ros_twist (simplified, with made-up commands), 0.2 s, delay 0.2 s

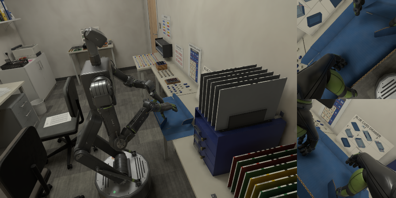R 448 -88 83, 32 13 -94, 87 35 35, 79, tips 15 1 125, 21 94 126, 4 95 125, -12 96 122, -27 96 106. L 392 81 29, -29 2 -96, -95 11 29, 77, tips 15 1 125, 21 -91 125, 4 -90 125, -12 -87 121, -27 -86 110. Base. Camera 180 -1100 834, 11 86 -50, 98 -19 -10

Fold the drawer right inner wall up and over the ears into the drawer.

right_twist: {linear: {x: -0.033, y: -0.109, z: -0.007}, angular: {x: -0.08, y: 0.11, z: 0.69}}
right_gripper: {position: 0.059}
right_thumb: {thumb_x: 0.000, thumb_y: 0.020, thumb_z: 0.000}
right_index: {index_x: 0.000, index_y: -0.026, index_z: 0.001}
right_middle: {middle_x: 0.000, middle_y: -0.039, middle_z: 0.002}
right_ring: {ring_x: 0.000, ring_y: -0.018, ring_z: 0.000}
right_little: {little_x: -0.001, little_y: -0.016, little_z: 0.005}
left_twist: {linear: {x: 0.000, y: 0.000, z: 0.000}, angular: {x: 0.00, y: 0.00, z: 0.00}}
left_gripper: {position: 0.075}
left_thumb: {thumb_x: 0.000, thumb_y: 0.000, thumb_z: 0.000}
left_index: {index_x: 0.000, index_y: 0.000, index_z: 0.000}
left_middle: {middle_x: 0.000, middle_y: 0.000, middle_z: 0.000}
left_ring: {ring_x: 0.000, ring_y: 0.000, ring_z: 0.000}
left_little: {little_x: 0.000, little_y: 0.000, little_z: 0.000}
cmd_vel: {linear: {x: 0.000, y: 0.000}, angular: {z: 0.00}}
